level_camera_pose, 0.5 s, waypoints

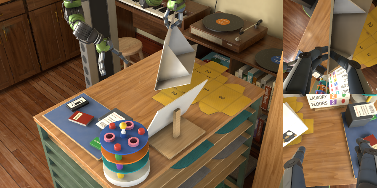R -170 972 1527, 41 79 -45, -73 0 -68, 126, tips 0 -75 146, 12 75 146, -12 74 147. L 121 847 1706, -22 97 -4, 95 21 -24, 0, tips 0 6 143, 12 -10 146, -12 -9 146. Base. Camera 1160, -2 60 80, 100 4 0
R458743632541579455427500432126t500500500i500500500m500500500 L530712676478597496595521476000t500500500i500500500m500500500 B500500500

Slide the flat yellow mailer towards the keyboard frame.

R480751645540581457427500432126i500500501 L554712671481597488597521511000t500490496i500510496m500511495
